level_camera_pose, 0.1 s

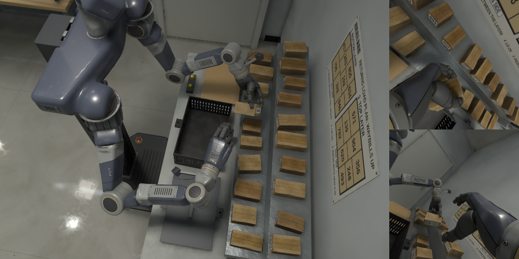R 104 957 480, 41 59 70, 17 -80 58, 89, tips 15 -5 124, 23 98 125, 6 100 125, -10 40 66, -21 39 60. L 255 1051 679, 15 42 -89, -60 -68 -42, 56, tips 14 -11 124, 23 -82 125, 6 -82 126, -10 -42 56, -22 -42 51. Base. Camera 1312, 0 88 47, 100 0 0
R526739370541559570517420558089t500500500i500500500m500500500r500500500l500500500 L564763420515542411440432458056t500500500i500500500m500500500r500500500l500500500 B500500500

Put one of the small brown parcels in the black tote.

R527739373544555571505420560089t500500501 L561759418507530405436428473041t502486498i500507500m501508498
